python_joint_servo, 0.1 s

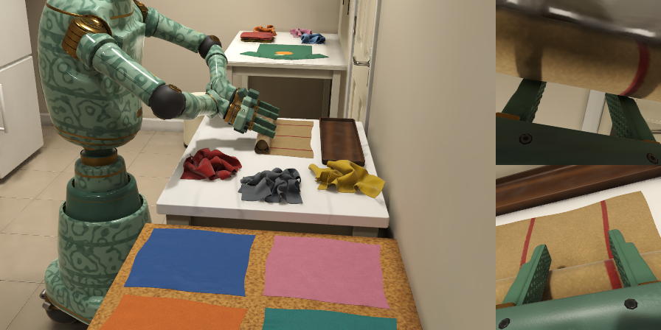R joints 72 27 -97 101 17 -90 -55, 605 -94 878, 93 -1 -37, -1 -100 0, 60. L joints 75 26 -101 100 19 -90 -51, 608 88 878, 93 0 -36, 0 100 1, 60. Torso joints 293. Base. Camera 663 -1792 1461, -7 92 -38, 100 8 2
right.servo_j([1.253, 0.476, -1.693, 1.765, 0.303, -1.565, -0.952])
right.gripper.move(0.060)
left.servo_j([1.312, 0.450, -1.771, 1.745, 0.325, -1.573, -0.895])
left.gripper.move(0.060)
torso.move(0.293)
base.move(0.000, 0.000, 0.000)

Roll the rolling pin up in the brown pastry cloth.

right.servo_j([1.266, 0.461, -1.699, 1.709, 0.296, -1.508, -0.963])
left.servo_j([1.324, 0.434, -1.778, 1.690, 0.319, -1.517, -0.913])
left.gripper.move(0.059)
